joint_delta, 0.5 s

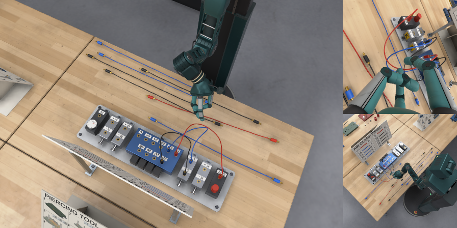R joints 3 -1 129 60 -112 60, 426 136 129, 59 41 -69, 65 -76 10, 30, tips 0 30 106, 17 10 153, -18 10 152. Torso joints 690. Base. Camera 975 245 1233, -40 -19 -90, -46 89 2

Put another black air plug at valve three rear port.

R523489380651572772501t500500500i500500500m500500500 B500500500
